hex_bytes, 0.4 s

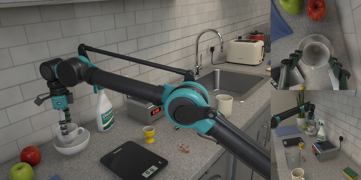R -317 453 763, 0 100 0, -17 0 99, 84. Camera 564, -3 37 93, 100 8 0

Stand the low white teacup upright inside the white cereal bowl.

7F67FF9D0800800800527
